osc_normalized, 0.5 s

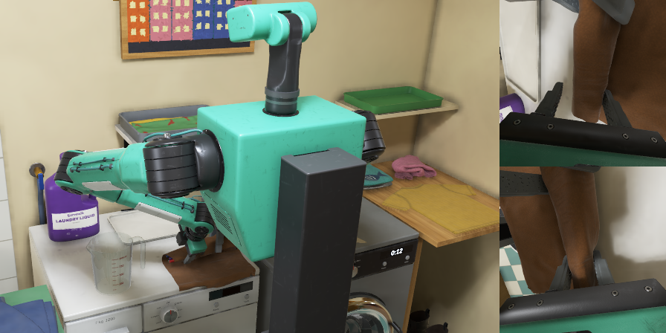R 485 -69 32, -13 13 -98, 99 -1 -13, 32. L 484 40 44, 59 2 -81, -81 2 -59, 62. Base. Camera -1005 691 991, 80 -47 -38, -49 -87 5

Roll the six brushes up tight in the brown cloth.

[0.017, -0.001, 0.001, 0.001, -0.415, -0.004, 0.49, 0.007, 0.004, -0.004, 0.004, 0.402, -0.001, -0.13, 0.000, 0.000, 0.000]
